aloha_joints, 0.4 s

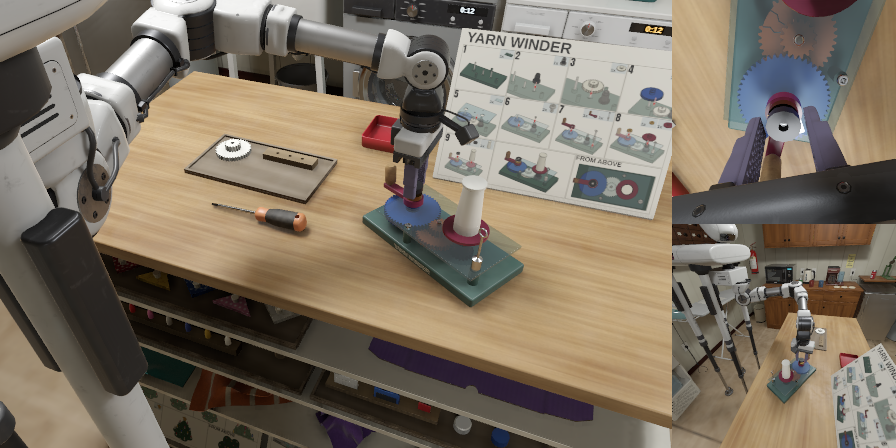R joints -15 99 98 95 82 81 16, 694 -288 920, 1 0 -100, -100 9 -1, 36. Torso joints 664. Base. Camera -60 -451 1470, 71 29 -64, 37 -93 -1
[-0.255, 1.720, 1.713, 1.665, 1.440, 1.417, 0.276, 0.33, 0.664, 0.000, 0.000, 0.000]

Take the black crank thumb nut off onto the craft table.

[-0.257, 1.689, 1.684, 1.661, 1.465, 1.450, 1.248, 0.33, 0.664, 0.000, 0.000, 0.000]
